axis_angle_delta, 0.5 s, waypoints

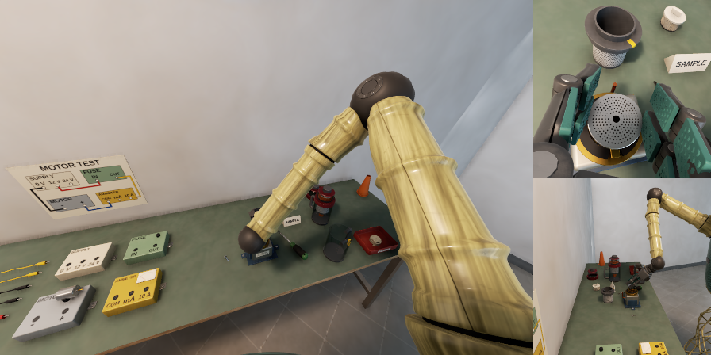R 657 -10 1000, 72 -12 -69, -17 -99 -1, 51. Base. Camera 139 -6 1619, 83 -5 -56, -6 -100 0

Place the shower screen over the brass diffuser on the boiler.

position: -0.1 0.0 -0.6; rotation: 0.27 0.40 0.87 0.1; gripper: 4.1
base: 0.0 0.0 0.0
